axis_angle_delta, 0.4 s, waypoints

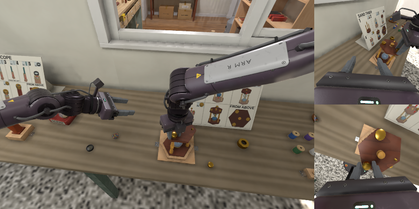R 453 -26 1007, 0 0 -100, 43 -90 0, 32. L 526 174 1073, 49 -70 -53, -82 -58 1, 64. Base. Head 6 47. Camera 135 11 1523, 68 7 -73, 10 -99 0

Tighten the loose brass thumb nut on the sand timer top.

right position: -0.1 0.0 -0.1; rotation: 0.01 0.00 1.00 55.2
left position: 0.0 0.0 0.0; rotation: 0.79 0.61 -0.12 0.1
base: 0.0 0.0 0.0
